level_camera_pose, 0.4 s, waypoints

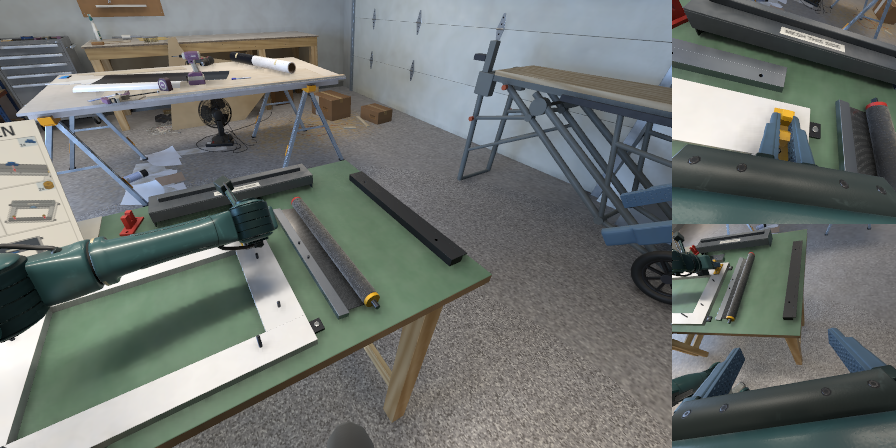R 380 224 308, -52 64 56, 73 0 68, 110. L -212 411 518, -37 62 69, 88 -1 47, 11. Base. Head 2 38. Camera 449, 0 61 79, 100 0 0
R595556327448564556573500568110 L447603379463562569588499547011 B500500500 E500500

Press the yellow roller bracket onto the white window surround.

R595556328447564555572501569110 L447609379464563569588499547000
